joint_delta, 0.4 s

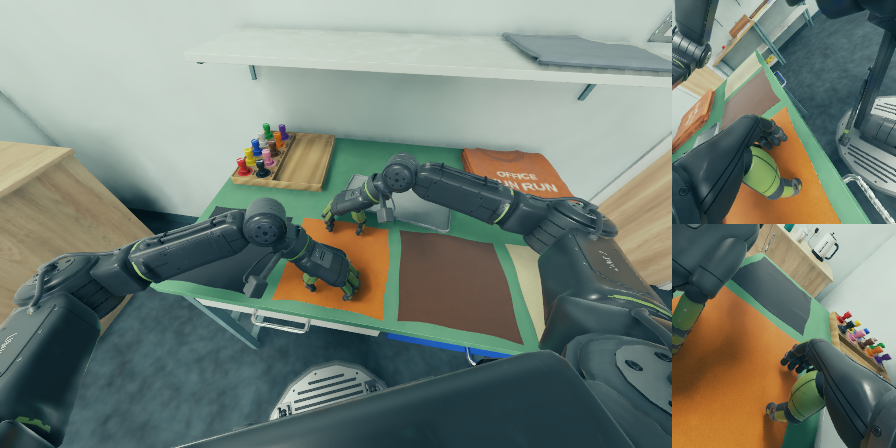R joints 64 49 -69 106 83 -58 -15, 464 -119 24, 0 1 -100, 41 91 1, 61, tips 15 9 124, 21 85 126, 4 85 125, -12 86 122, -27 87 109. L joints 66 25 -78 114 88 -67 -30, 301 -45 25, 0 0 -100, 40 92 0, 61, tips 15 -9 125, 21 -85 125, 4 -85 125, -12 -85 121, -28 -88 109. Torso joints 336. Base. Head -12 50. Camera 98 -17 500, 63 -13 -77, -21 -98 0

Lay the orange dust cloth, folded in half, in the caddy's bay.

R490499497496494509495499t500500500i500499500m500499500r500501500 L493502495497493505494501t500500500i500500500m500500500r500500500l500500499 B500500500
